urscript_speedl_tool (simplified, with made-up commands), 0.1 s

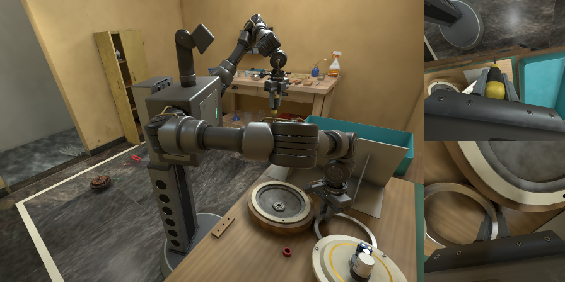R 358 603 506, 0 100 0, -26 0 97, 13. L 285 347 969, 0 100 0, 89 0 45, 29. Base. Camera 634, -3 48 88, 100 7 0

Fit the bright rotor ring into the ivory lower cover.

right: speedl(in_tool([-0.090, 0.066, -0.023, 0.00, 0.00, 0.00]), a=5)
right: rq_move(255)
left: speedl(in_tool([0.000, 0.000, 0.000, 0.00, 0.00, 0.00]), a=5)
left: rq_move(255)
set_base([0.000, 0.000, 0.00])
